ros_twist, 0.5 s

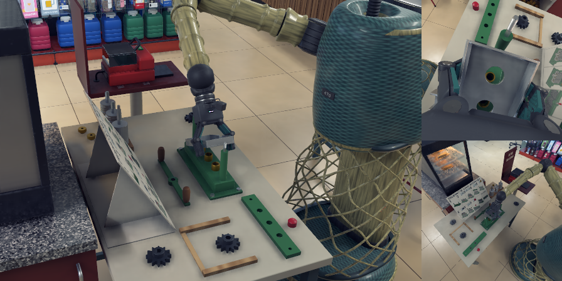R 693 28 108, 11 58 -81, 98 -17 0, 89. Base. Camera 1485 1159 969, -48 -71 -51, -84 54 4

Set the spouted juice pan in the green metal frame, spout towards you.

twist: {linear: {x: 0.002, y: 0.009, z: -0.019}, angular: {x: 0.00, y: 0.00, z: 0.00}}
gripper: {position: 0.076}
cmd_vel: {linear: {x: 0.000, y: 0.000}, angular: {z: 0.000}}
